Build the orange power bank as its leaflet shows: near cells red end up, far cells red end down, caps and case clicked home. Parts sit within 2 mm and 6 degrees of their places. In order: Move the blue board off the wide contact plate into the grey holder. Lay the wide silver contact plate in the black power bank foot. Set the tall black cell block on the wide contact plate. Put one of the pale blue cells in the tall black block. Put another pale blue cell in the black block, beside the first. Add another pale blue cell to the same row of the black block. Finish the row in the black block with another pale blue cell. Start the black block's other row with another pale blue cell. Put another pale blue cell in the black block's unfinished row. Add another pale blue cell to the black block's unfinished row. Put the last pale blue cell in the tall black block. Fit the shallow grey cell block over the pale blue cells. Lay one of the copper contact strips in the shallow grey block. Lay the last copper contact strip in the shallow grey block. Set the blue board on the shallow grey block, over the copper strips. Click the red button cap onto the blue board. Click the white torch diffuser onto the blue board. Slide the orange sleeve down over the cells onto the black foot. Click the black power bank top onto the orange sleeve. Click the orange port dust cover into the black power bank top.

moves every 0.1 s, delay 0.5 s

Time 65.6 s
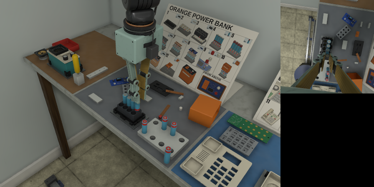C540 R501632407500600500569500572017e526459333

hold
hold
hold
R500500500500500499510
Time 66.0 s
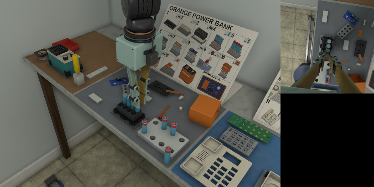C540 R501639407500600500569500572017e525462337

R500500500500500499509
hold
hold
hold
hold
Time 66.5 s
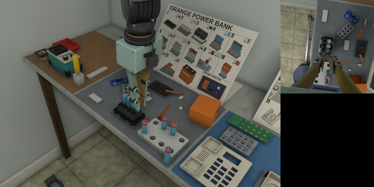C540 R501640407500600501569500572017e524463337

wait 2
R500495500
R500489499
R502483493
R505482485
R509488472
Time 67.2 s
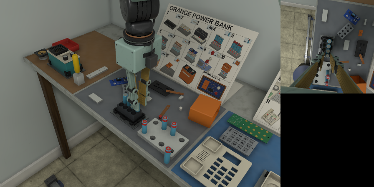C540 R501640407501600501569499572026e524463337

R511496463499500501500
R511504463
R511507469
R507508479
